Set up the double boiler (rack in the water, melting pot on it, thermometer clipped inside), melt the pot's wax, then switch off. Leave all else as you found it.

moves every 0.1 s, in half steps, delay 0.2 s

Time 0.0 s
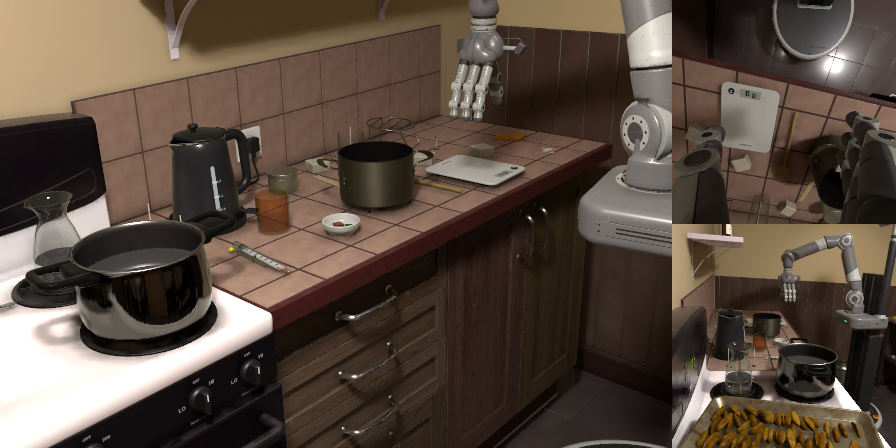C522 R586612710500600500443500418152t500408676i530590678m500590678r470590678e639510633

hold
B500500497
B501500488
B501500475
R502500502 B502500463
B502500452
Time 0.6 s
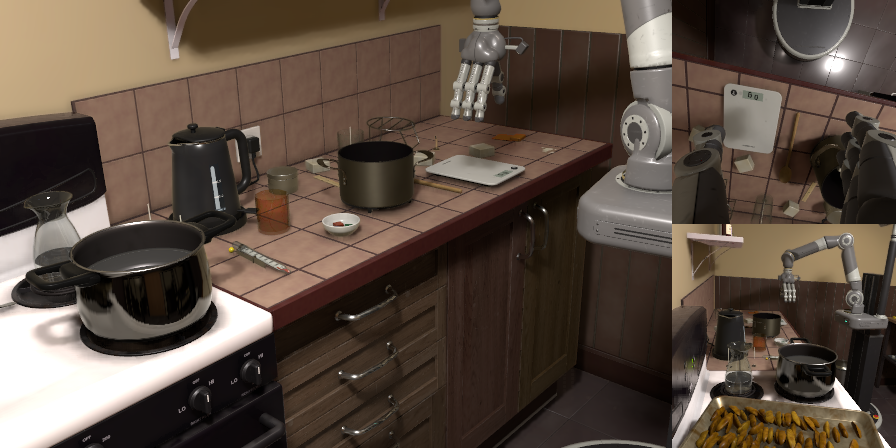C522 R590612713500600500440500420152t500408676i530590678m500590678r470590678e640510634

R502500502 B503500443
B503500436
B503500430
B504500426
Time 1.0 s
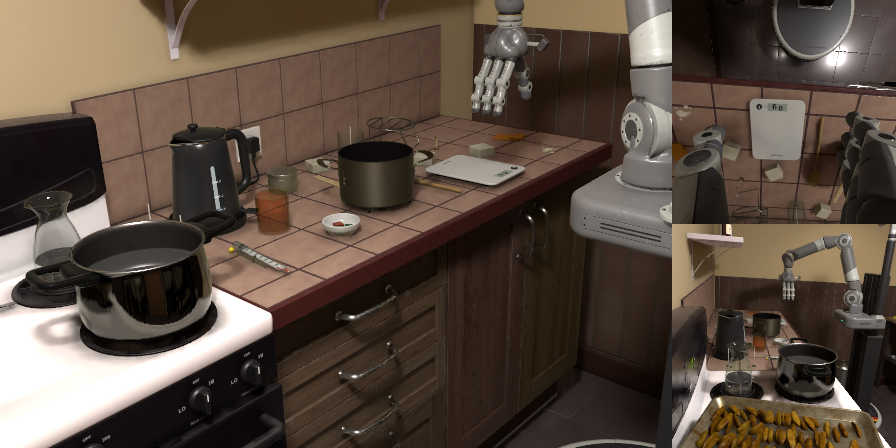C522 R609612725500600500427500432152t500408676i530590678m500590678r470590678e645510638

B504500424
B504500424
B503500427
B503500431
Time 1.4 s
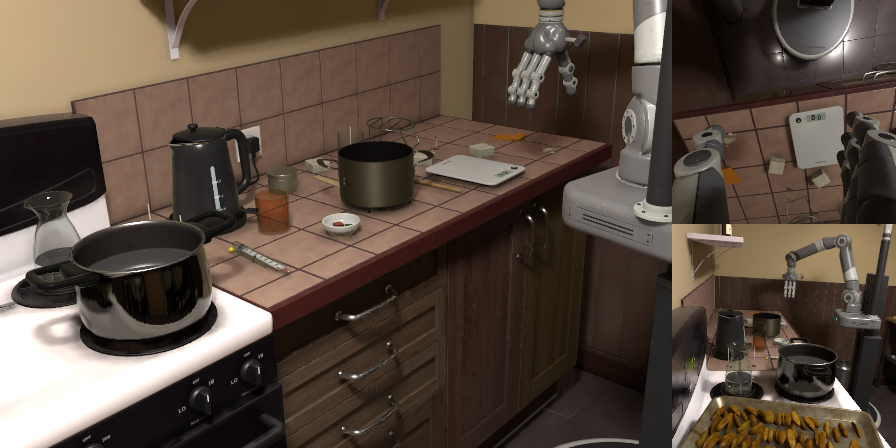C522 R639612735500600500413500450152t500408676i530590678m500590678r470590678e654510643

B503500437
B503500445
B503500454
B502500465
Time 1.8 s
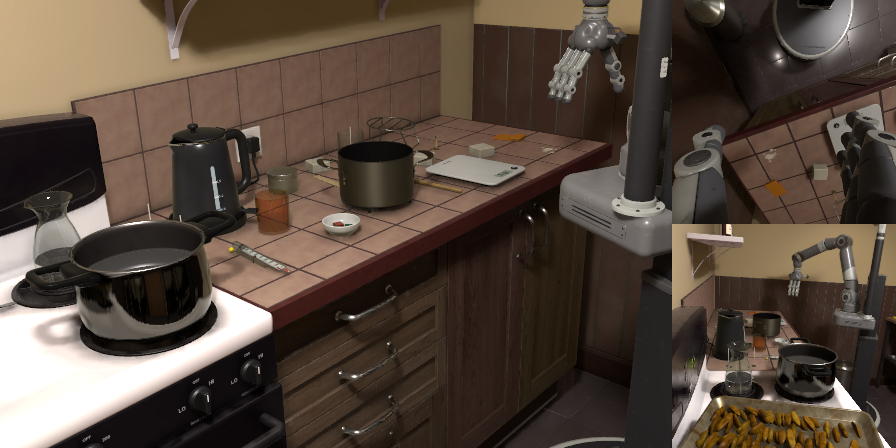C522 R665612738500600500405500468152t500408676i530590678m500590678r470590678e662510645

R498500500 B501500477
B501500489
R496500499 B503500502
B508500517
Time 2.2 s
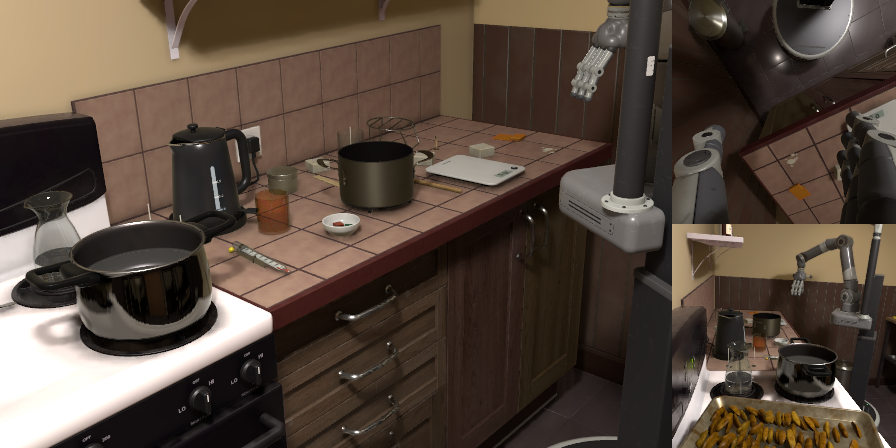C522 R675612738500600500403500476152t500408676i530590678m500590678r470590678e665510645

B515500531
B522501544
R496500503 B528501555
B532502562
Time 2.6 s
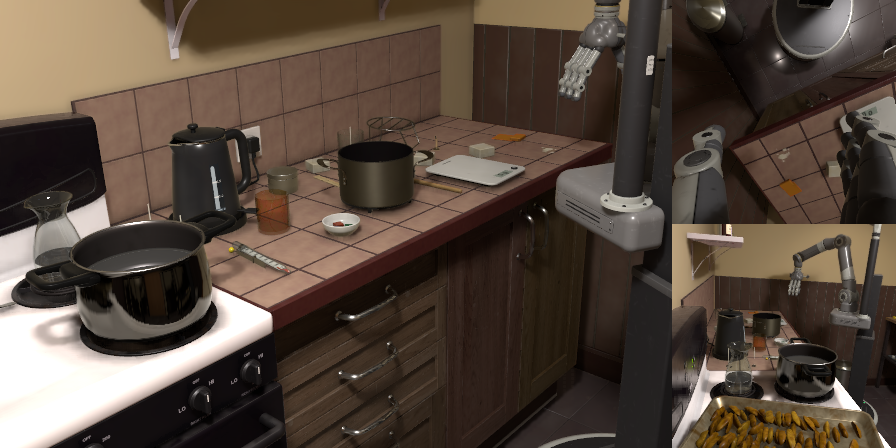C522 R661612744500600500406500467152t500408676i530590678m500590678r470590678e659510651

B534502568
B536502571
B536502571
B535502569
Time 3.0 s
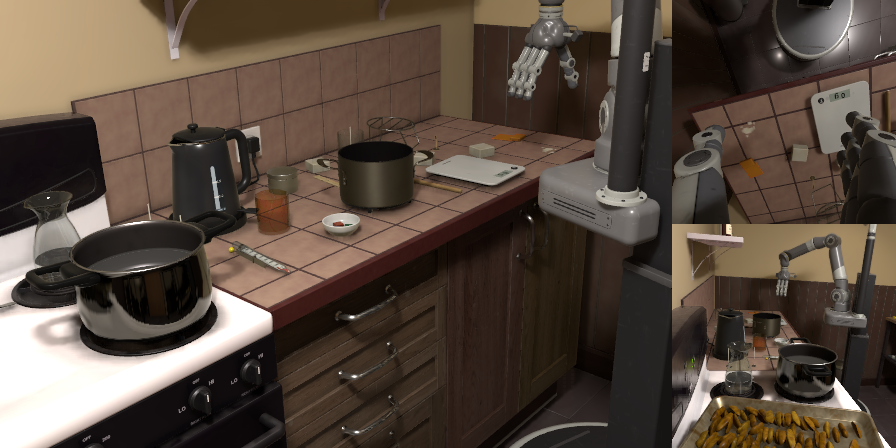C522 R622612756500600500416500446152t500408676i530590678m500590678r470590678e644510664

B532502563
B527502554
B522501543
B515501529
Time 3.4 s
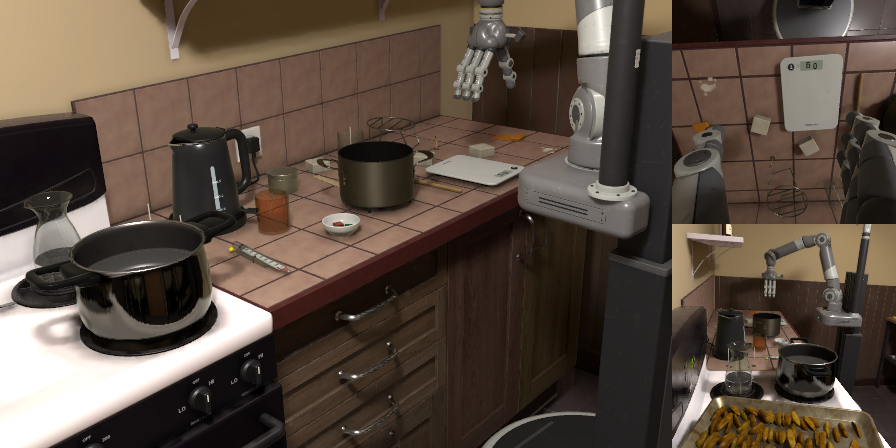C522 R590612759500600500427500432152t500408676i530590678m500590678r470590678e628510673

R504500501 B508501515
hold
hold
hold
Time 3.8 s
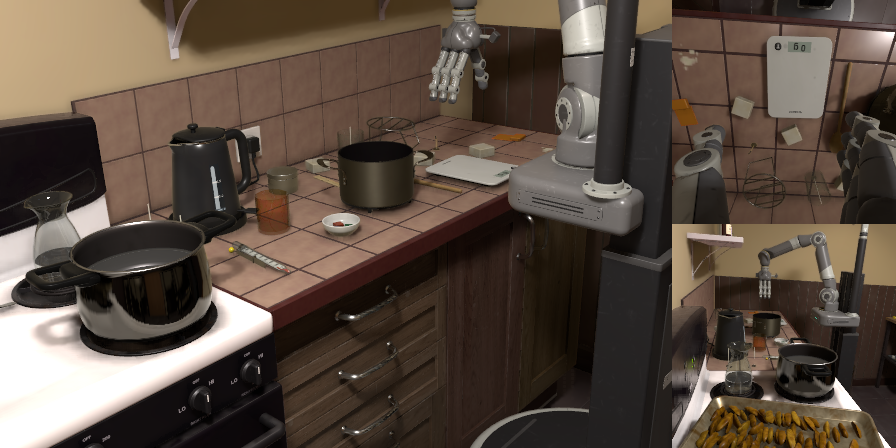C522 R583612760500600500430500429152t500408676i530590678m500590678r470590678e623510675

hold
R488504516 B500500500
R476510537502498502500
R461518557503494504500
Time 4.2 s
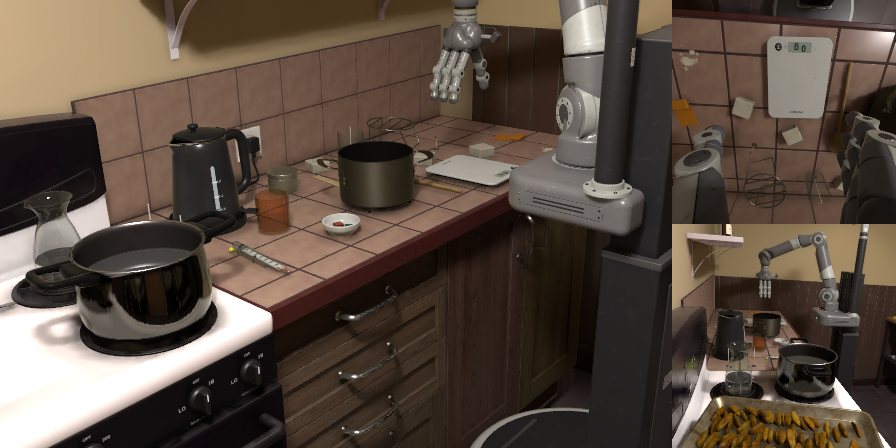C522 R583612761500600500430500429152t500408676i530590678m500590678r470590678e622511676

R453522569503494504500
R448522576505494503500
R444522580505494505500
R444522580505494505500
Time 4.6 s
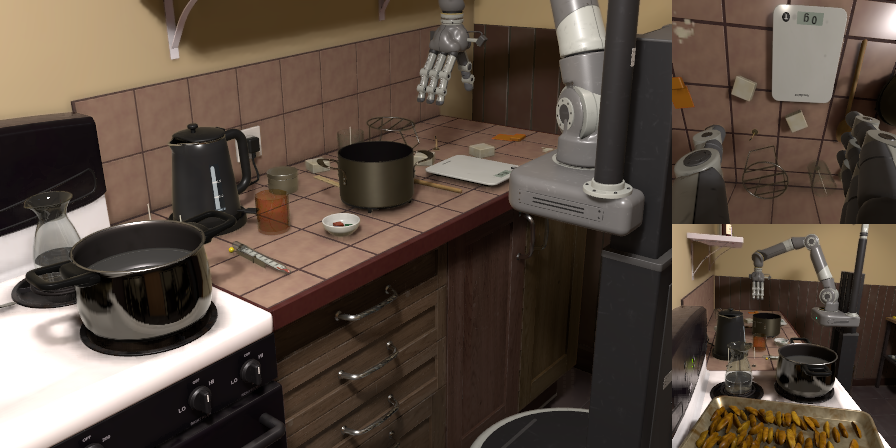C522 R571617777498600502433500426152t500408676i530590678m500590678r470590678e618517690

R444524580505492505500
R442524581505492505500
R444522580507494505500
R445522582507494505500
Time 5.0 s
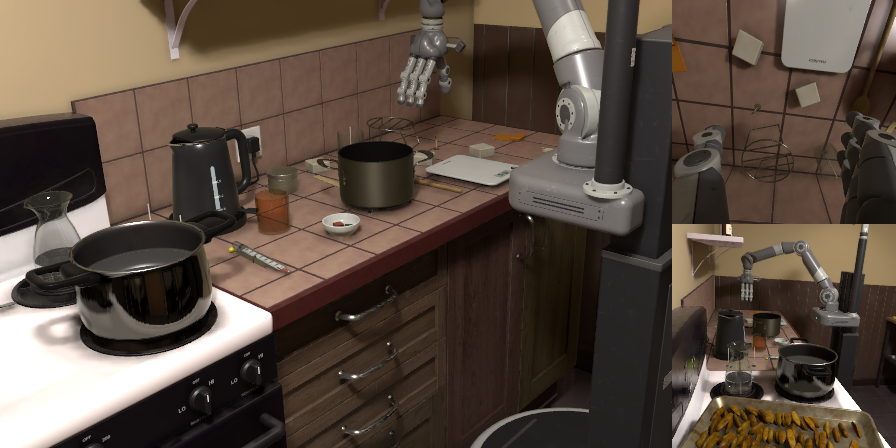C522 R560621793495600503437499423152t500408676i530590678m500590678r470590678e611529707

R444522580505494505500
R446524578505494505500
R451522573507494505500
R463514555505496505500
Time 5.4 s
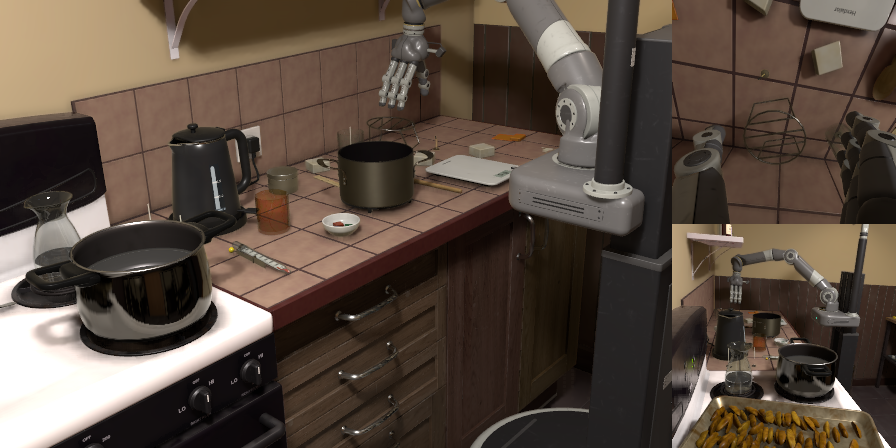C522 R548627810491599506440499420152t500408676i530590678m500590678r470590678e602547721

R474508537505496503500
R489504520
R495500507
hold
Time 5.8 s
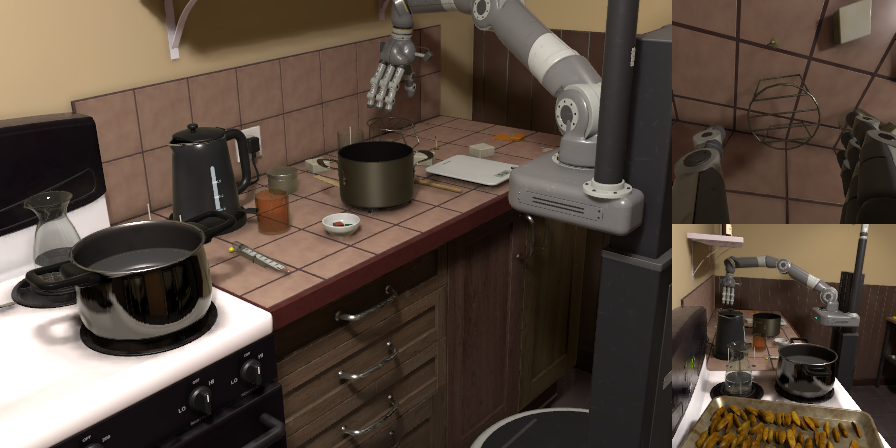C522 R542629819489599508442500418152t500408676i530590678m500590678r470590678e597560727

hold
hold
R496518501
R490536502498500502500
R485550505
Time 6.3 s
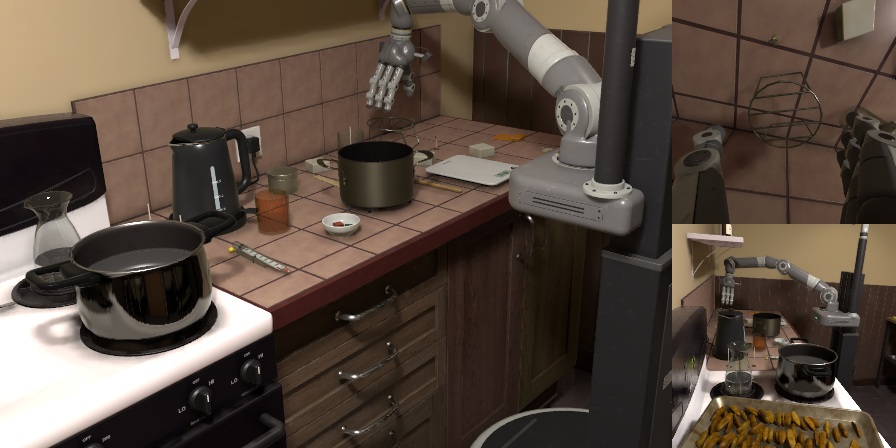C522 R542630819489599508442500418152t500408676i530590678m500590678r470590678e597560727

R487552504
R488548502
R492540503
R494536503
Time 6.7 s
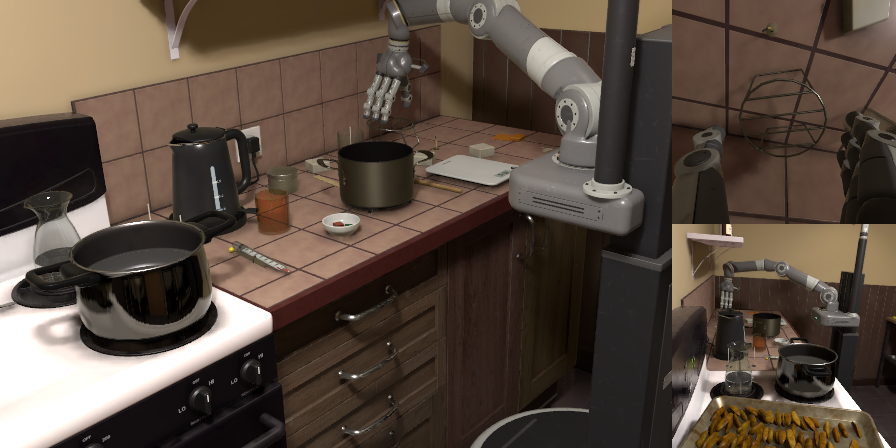C522 R539641820488599507442499418152t500408676i530590678m500590678r470590678e595565729

R496530503
R498518500
hold
hold
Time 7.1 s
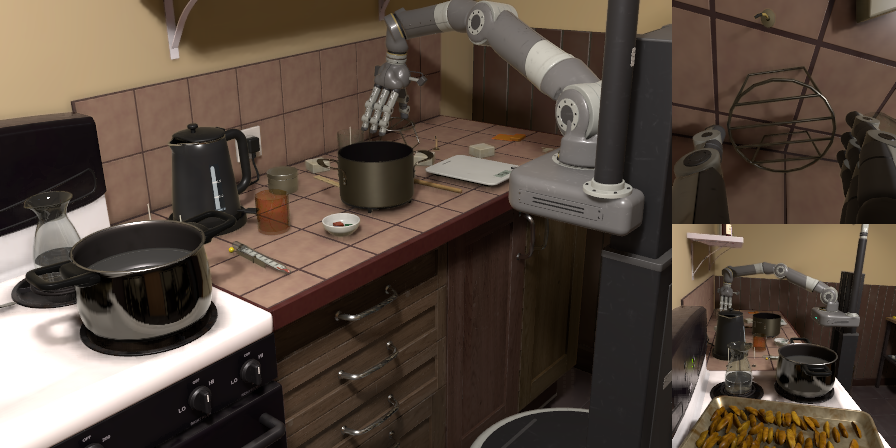C522 R538647821488599507442499418152t500408676i530590678m500590678r470590678e594568730

Rt500504500i500496500m500496500r500496500
Rt500505500i500495500m500495500r500495500
hold
Rt500504500i500496500m500496500r500496500
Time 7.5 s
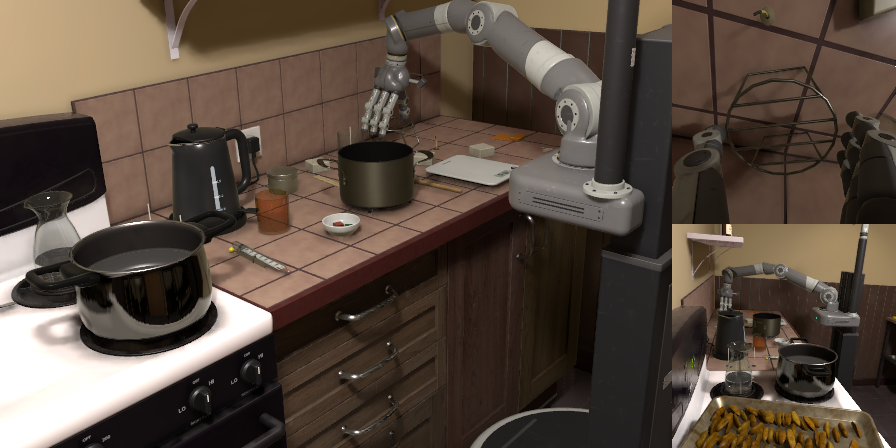C522 R538648821488599507442499418152t500411676i530587679m500587679r470587679e595568730

Rt500504500i500496500m500496500r500496500
Ri500496500m500496500r500496500
Rt500499500i500496500m500499500r500496500
Rt500498500i500496500m500501500r500496500
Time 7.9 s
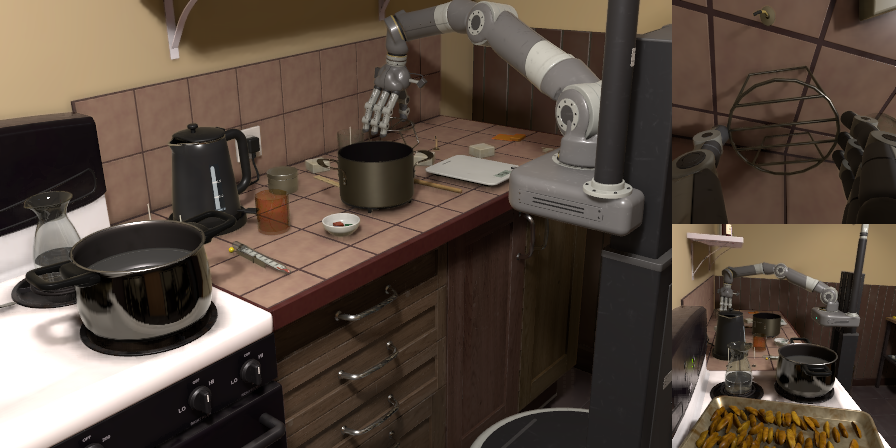C522 R538648821488599507442499418145t500414676i530580679m500583678r470580679e595568730

Ri500496500r500496500
Ri500497500r500497500
Ri500497500r500497500
Ri500497500r500497500
Ri500497500r500497500
Ri500502500r500497500
Rr500497500
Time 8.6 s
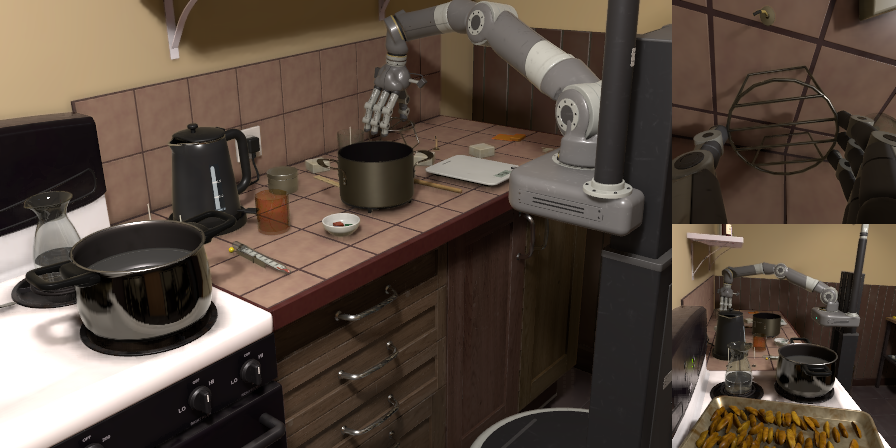C522 R538648820488599507442499418148t500412676i530576679m500584678r470573679e595568730

Rt500502500i500501500r500502500
Rt500508502i500496500m500497501r500499500
Rt500514503i500493501m500494502r500495501
Rt500518504i500491501m500491502r500491501
Rr500490501
Rt500516503i500490501r500489501
hold
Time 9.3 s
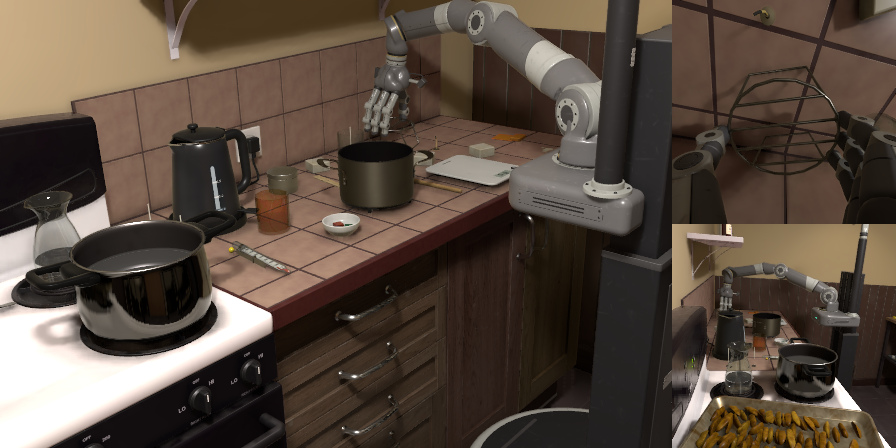C522 R538648820488599507442499418142t500416676i530574678m500581679r470573678e595568730

hold
Rr500491501
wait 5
R500486500
R502472500
R504450497
R507436493500504500500
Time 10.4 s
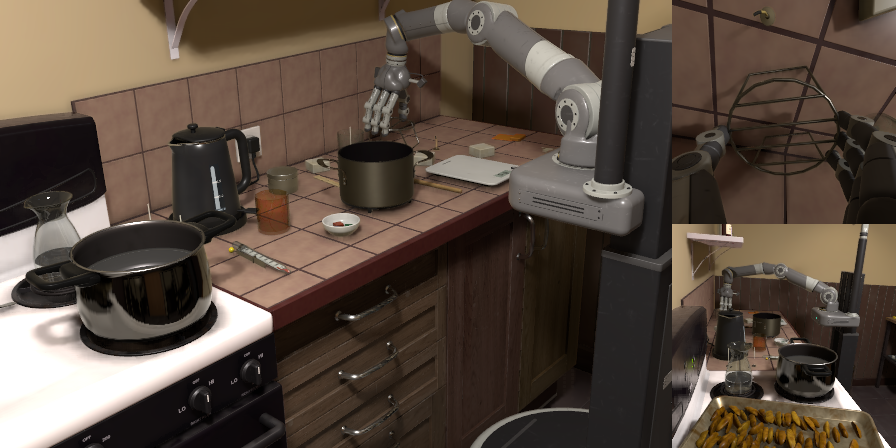C522 R538646821488599507442499418142t500416676i530574678m500581679r470573678e595567729

R521436478500510500500
R538444461500518500500
R552448447500522500500
R559450438500526498500
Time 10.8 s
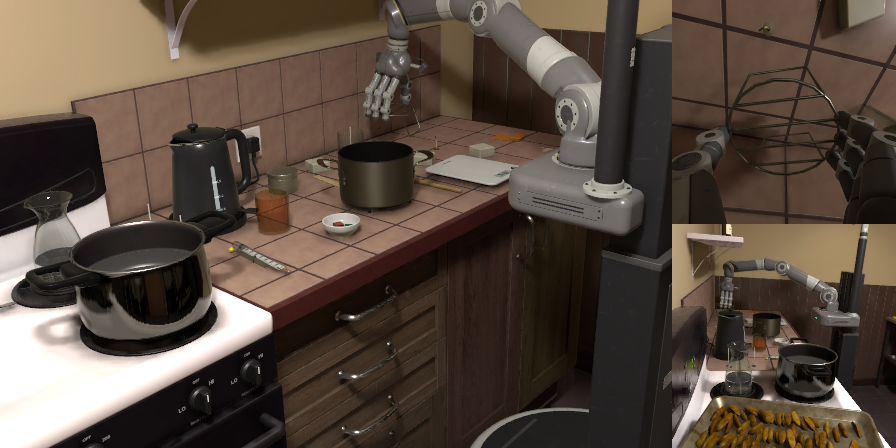C522 R543632816488599509436499423142t500416676i530574678m500581679r470573678e599554724

R562452435498528498500
R564450435498528500500
R564450437498530500500
R562450435498530498500
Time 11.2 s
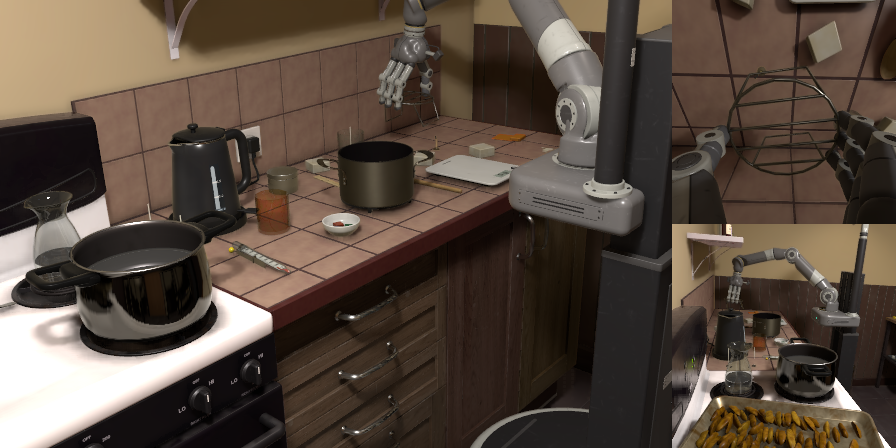C522 R556621802490599511422499438142t500416676i530574678m500581679r470573678e609532709

R562452435498528498500
R562450435498528498500
R563450439498528498500
R557454442498526498500
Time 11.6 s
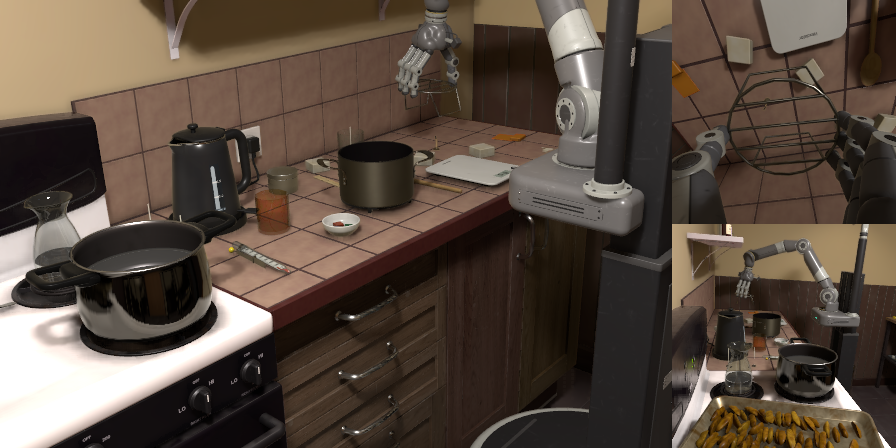C522 R568612790493599513411499454142t500416676i530574678m500581679r470573678e616518692

R549462451498522498500
R535472464498516498500
R519484481498510498500
R507494495
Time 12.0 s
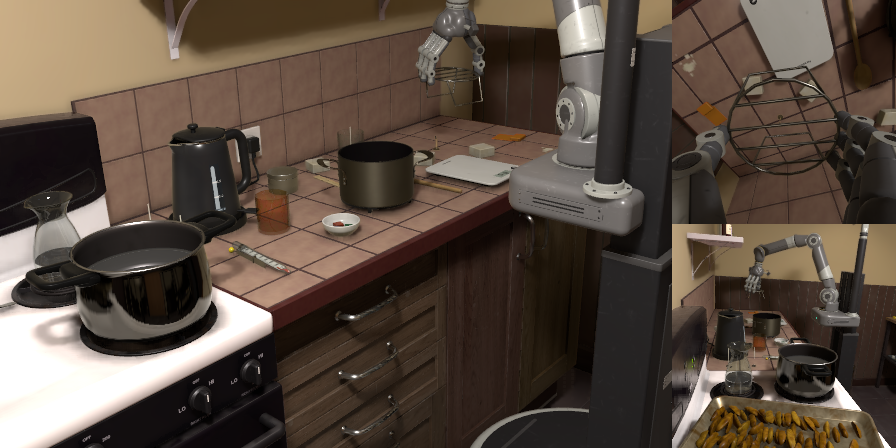C522 R580603778495599514404499471142t500416676i530574678m500581679r470573678e621512678

hold
hold
hold
hold
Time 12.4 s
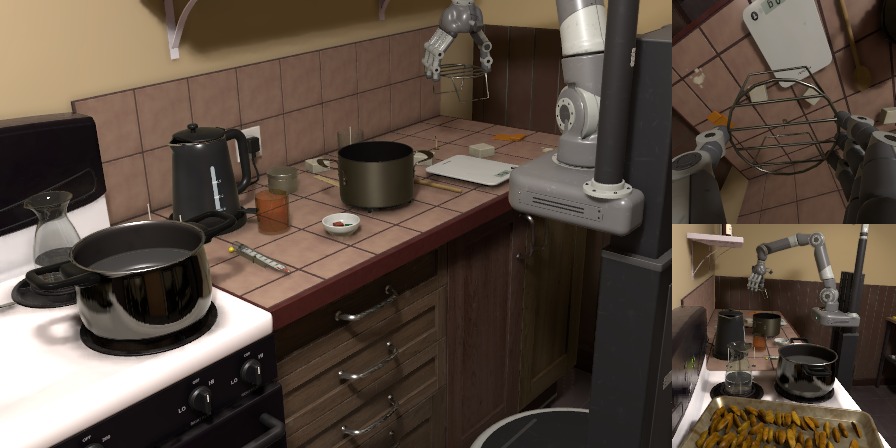C522 R582602776496599513403500474142t500416676i530574678m500581679r470573678e621511678

B499500503
B498500508
B497500514
B496500519
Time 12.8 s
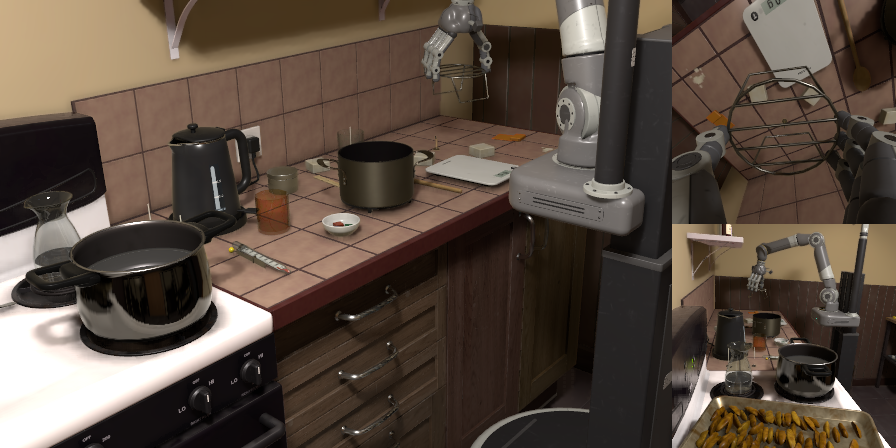C522 R580602775496599513404500473142t500416676i530574678m500581679r470573678e621512677

B495500524
R500498498 B494500529
B493500533
R498498498 B492500538
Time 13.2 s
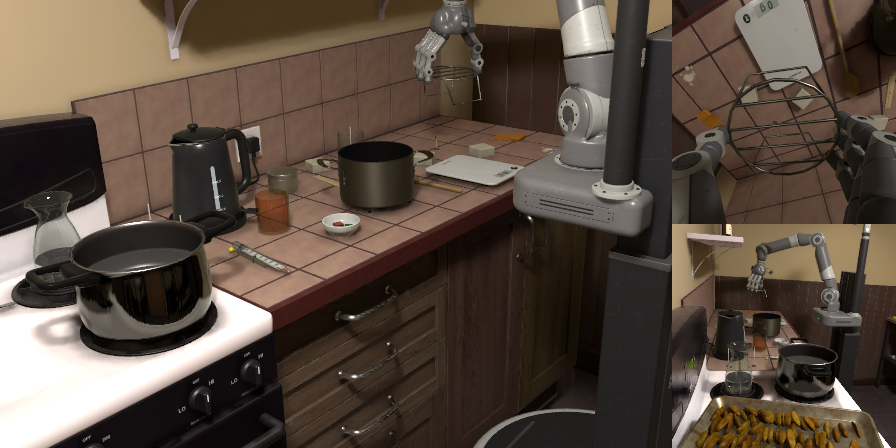C522 R573602769495599513406500466142t500416676i530574678m500581679r470573678e620512674

B490500543
B489500548
B488499552
B488499556
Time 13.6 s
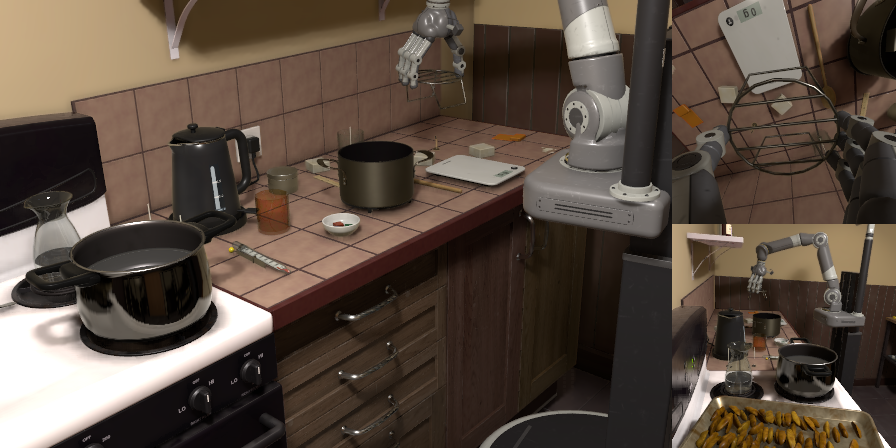C522 R557602754493599512412500453142t500416676i530574678m500581679r470573678e618512668

R500500498 B487499559
B486499562
B485499566
B485499569
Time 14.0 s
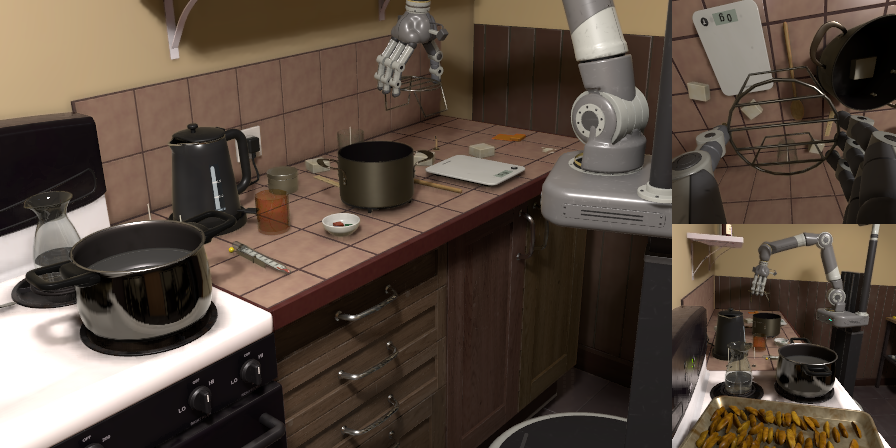C522 R543602736492599511421500439142t500416676i530574678m500581679r470573678e617511660

B484499572
Ri500490502m500495501r500490502 B483499575
R500498500 B483499578
B482499580
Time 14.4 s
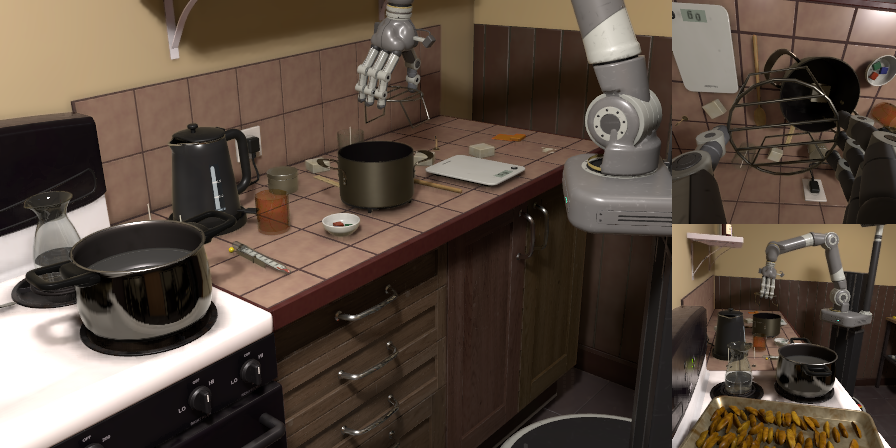C522 R529602707489599509436500423142t500416676i530574678m500581679r470573678e618511650

B482498581
R502500500 B482498583
B481498583
B481498584
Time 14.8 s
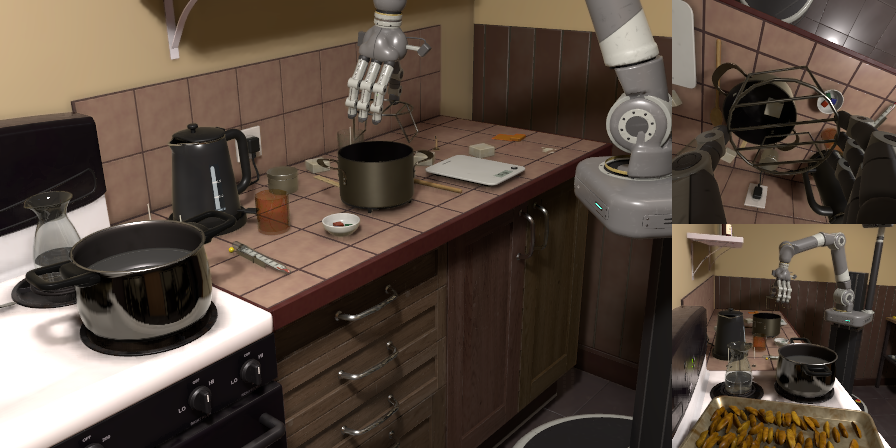C522 R521602672488599506457500410142t500416676i530574678m500581679r470573679e621512638

B481498585
R500498500 B481498584
B481498584
B482498584
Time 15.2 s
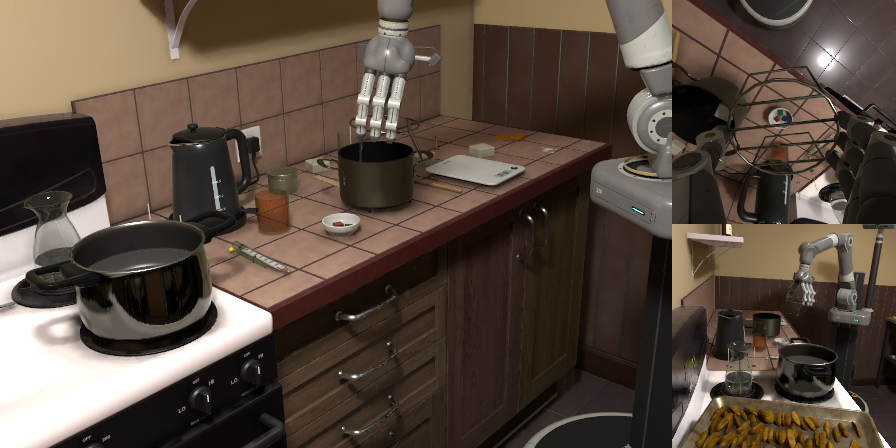C522 R523602630487599502485500401142t500416676i530574678m500581679r470573679e628512628

B482498583
B482498581
B482498580
B482498578
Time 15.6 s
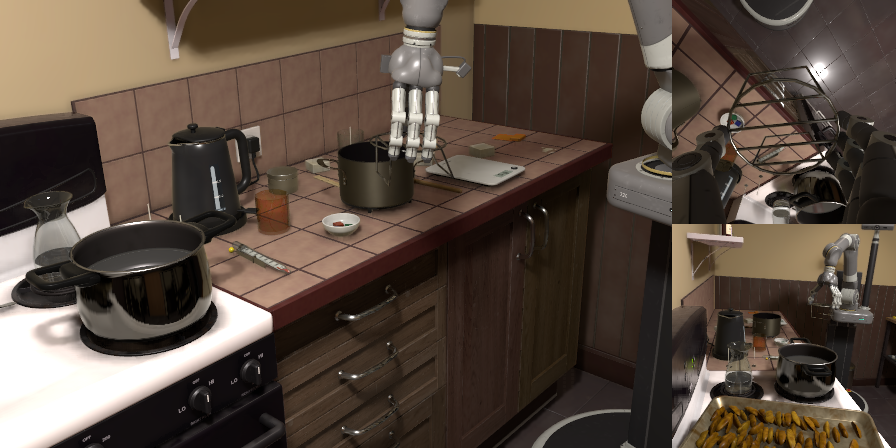C522 R536602595486599498511500401142t500416676i530574678m500581679r470573679e637512620

B483498576
B484498574
B484498572
B485498569
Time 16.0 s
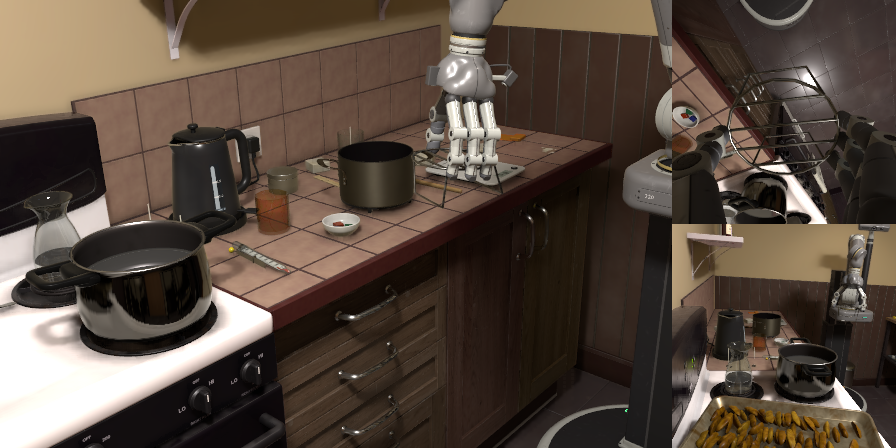C522 R552602570487599496531500405142t500416676i530574678m500581679r470573679e647512615

B486498565
B486498562
B487499559
R500498502 B488499555
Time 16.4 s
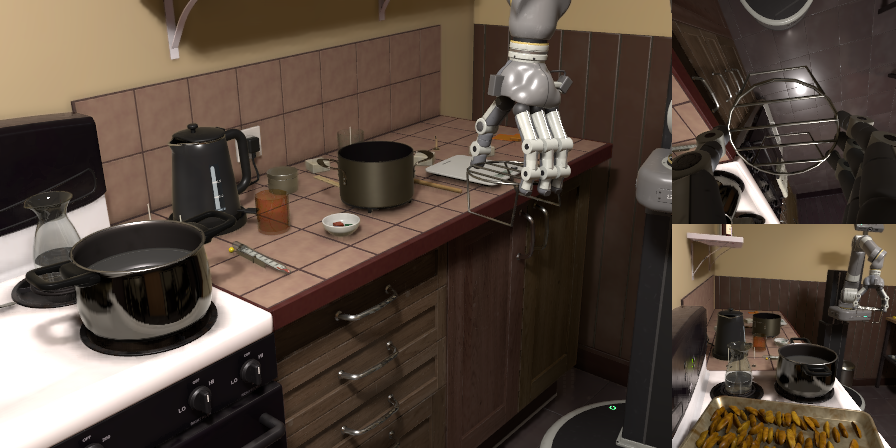C522 R572602548488599493550500413142t500416676i530574678m500581679r470573679e657512612

R498500502 B489499551
B490499547
B491499543
B492499539
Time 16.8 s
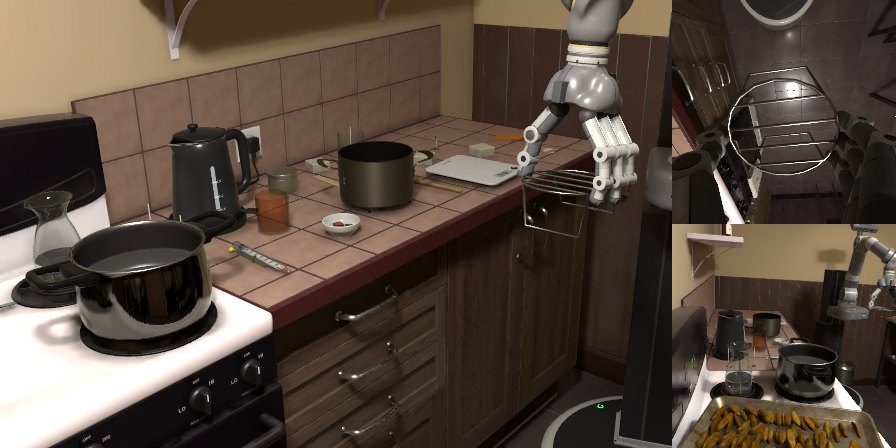C522 R593602535490599491564500424142t500416676i530574678m500581679r470573679e664511612

B493499534
R498498500 B494499529
B495499525
B496499520
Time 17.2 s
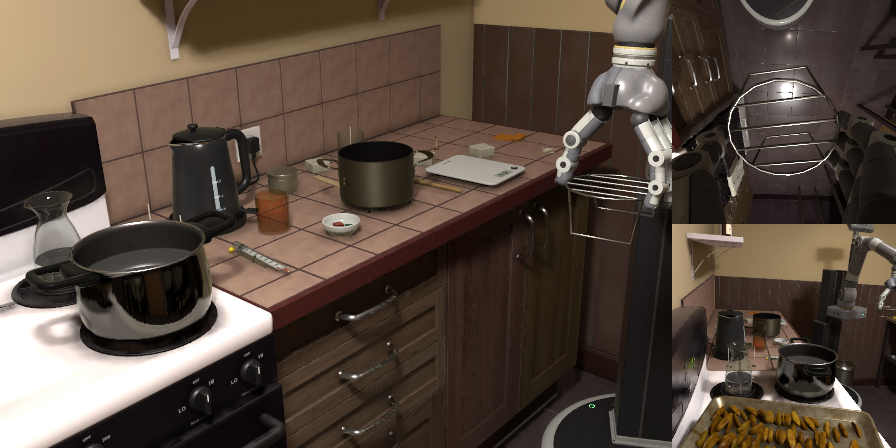C522 R605602528490599490572500430142t500416676i530574678m500581679r470573679e669512612

B497499514
R498500502 B498499509
hold
B504499497
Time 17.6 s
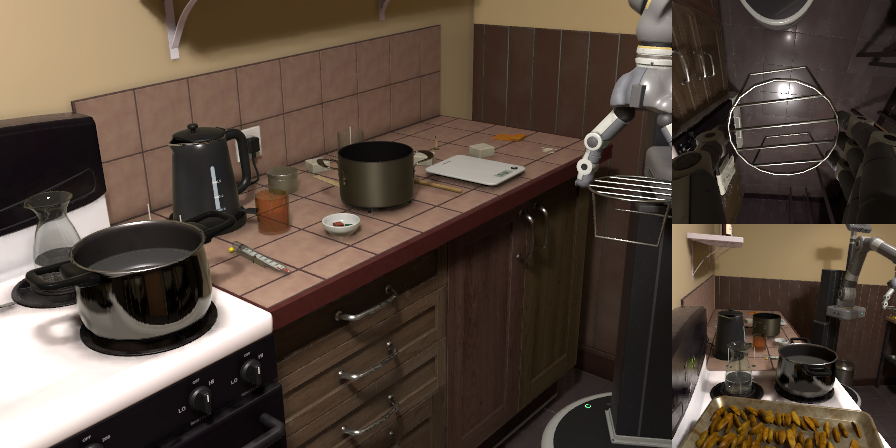C522 R610602527491599490574500433142t500416676i530574678m500581679r470573679e671511613

B512499488
B520499481
B527499476
B534499470
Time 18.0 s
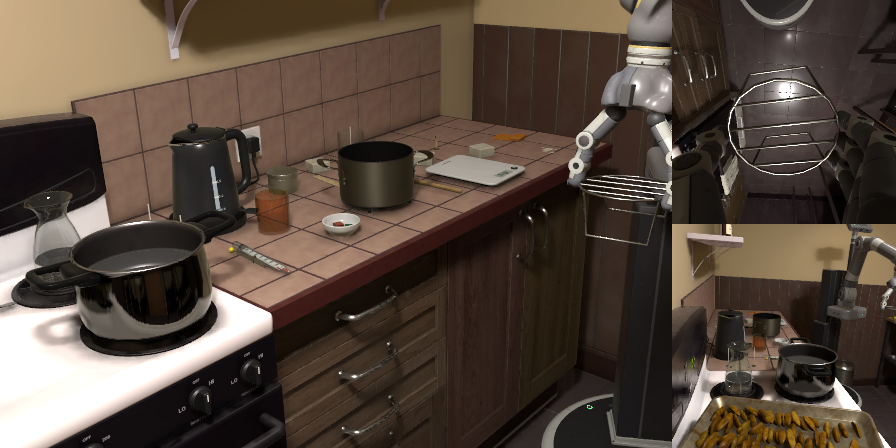C522 R603602527490599490571500429142t500416676i530574678m500581679r470573679e668511610

B540498462
R496500499 B546498454
B552498448
B557497441
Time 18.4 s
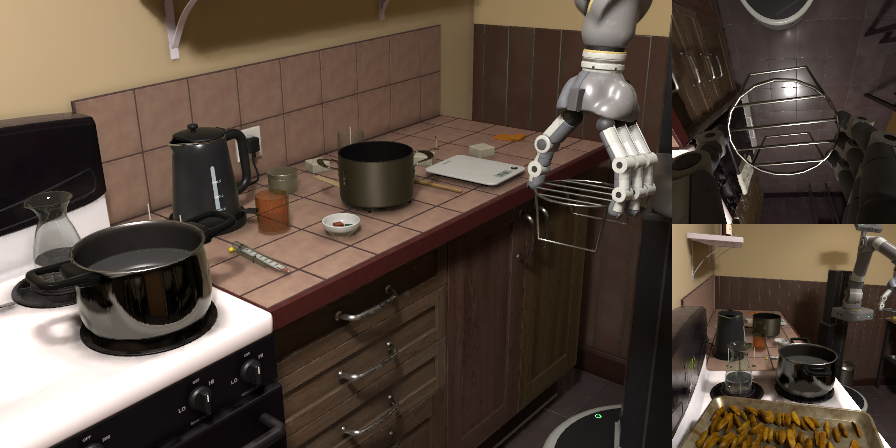C522 R578602524489599492559500419142t500416676i530574678m500581679r470573679e658511597

B561497434
R498500502 B564496430
B566496427
B568496425
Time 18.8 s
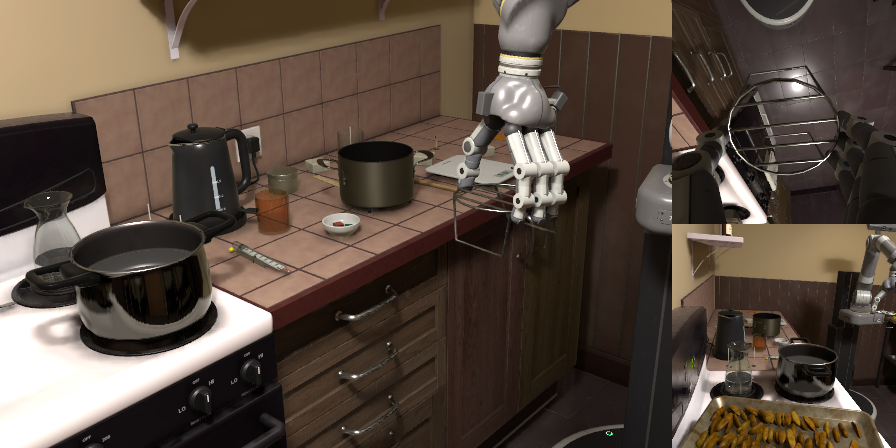C522 R543602526487599495539500408142t500416676i530574678m500581679r470573679e638512580

B569496423
B568496422
B567496423
B565496425
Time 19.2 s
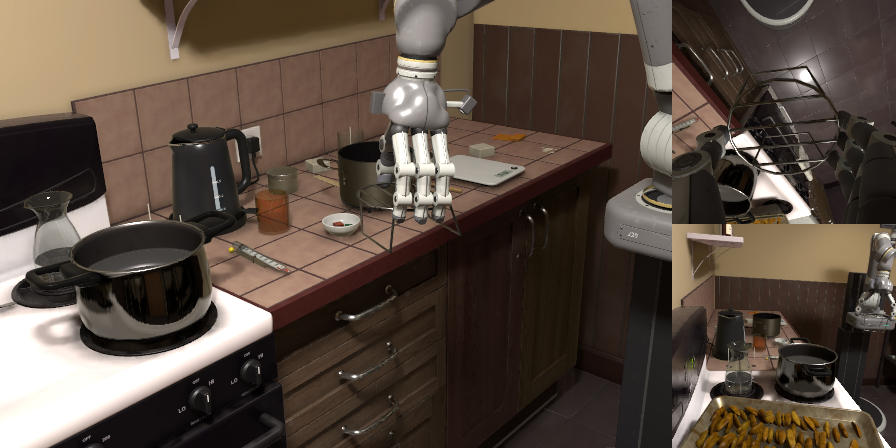C522 R507602537487599498516500401142t500416676i530574678m500581679r470573679e613512567

B562496427
B558496432
B554497439
B549497445
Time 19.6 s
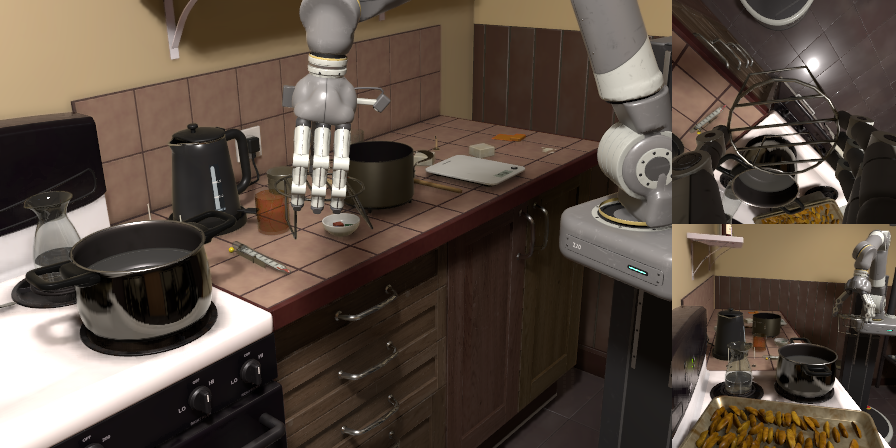C522 R481602553486599500496500400142t500416676i530574678m500581679r470573679e587512562

B543498451
B537498458
R502498500 B529499467
B522499476
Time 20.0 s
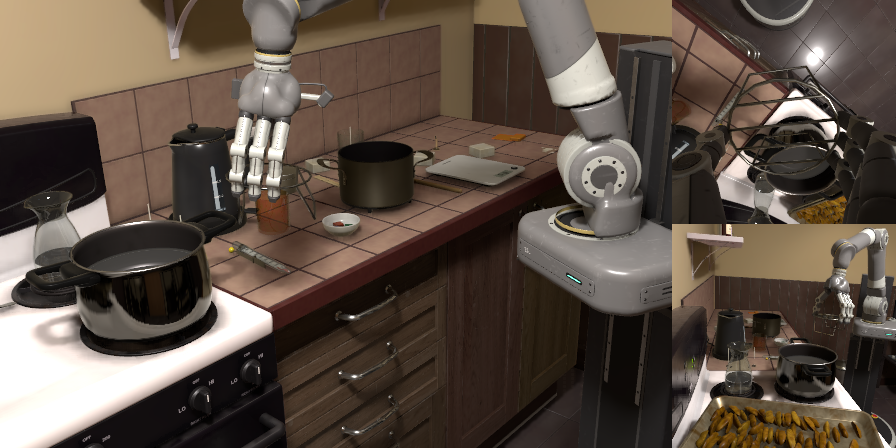C522 R461602571487599503479500402142t500416676i530574678m500581679r470573679e568512561

B515499485
R502498498t500515503i500489502 B507499492
hold
hold
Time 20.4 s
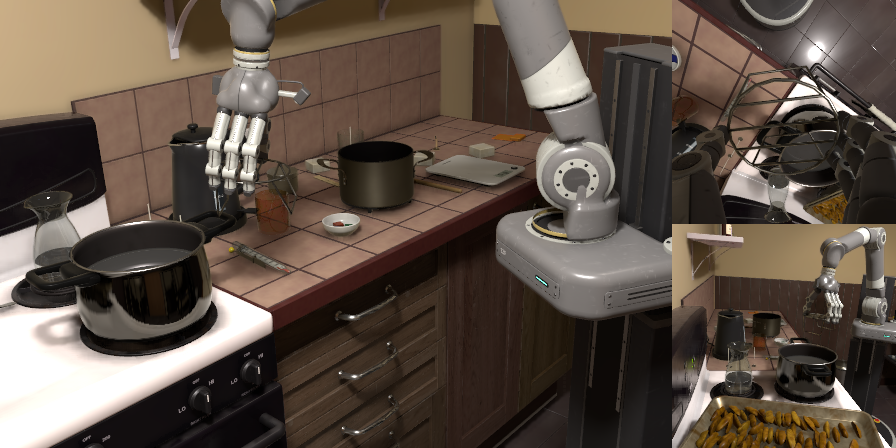C522 R456602574487599503476500403142t500416676i530574678m500581679r470573679e562512561

hold
hold
hold
R502498500
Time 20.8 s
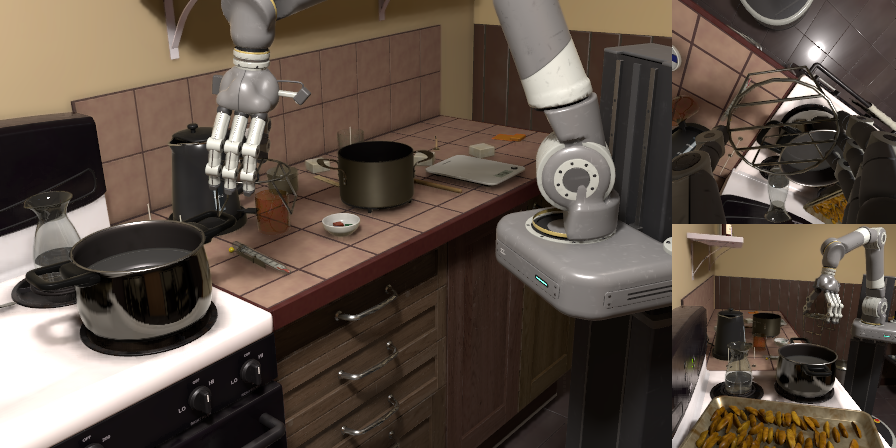C522 R457602575487599503476500403142t500415676i530574678m500580679r470572679e562512561

hold
hold
R483500493500502500500 B500500500
R461498486500506500500
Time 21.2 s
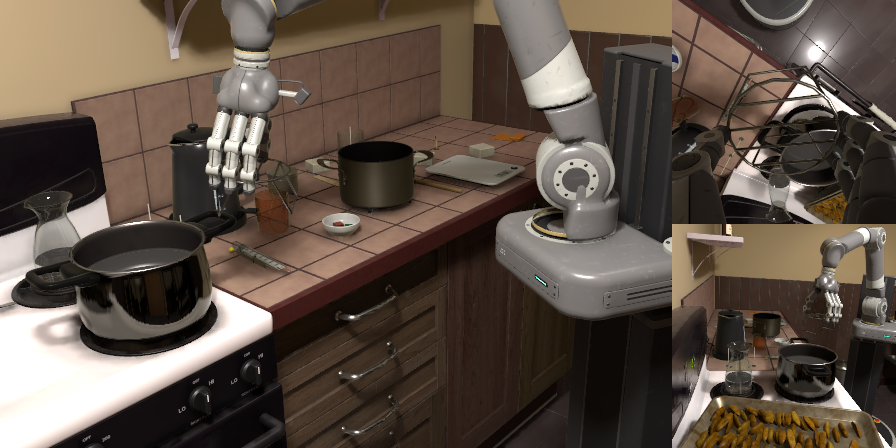C522 R457602575487599503475500403142t500415676i530574678m500580679r470572679e562511561

R438500478500510500500
R420500473500512500500
R412500470500512500500
R410500468500512502500
